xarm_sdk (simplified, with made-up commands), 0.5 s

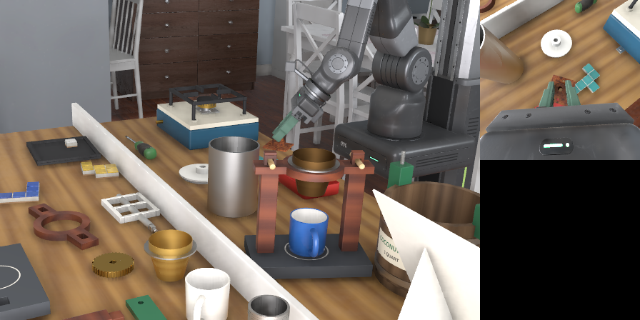R 447 16 899, 51 -32 -80, -53 -85 1, 21. Base. Camera 1314 1323 1403, -47 -81 -34, -87 49 4
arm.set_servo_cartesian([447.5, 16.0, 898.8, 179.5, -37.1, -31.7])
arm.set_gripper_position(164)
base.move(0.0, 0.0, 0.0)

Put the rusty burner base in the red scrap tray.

arm.set_servo_cartesian([406.1, 91.3, 884.8, 179.9, -37.8, -22.1])
arm.set_gripper_position(0)
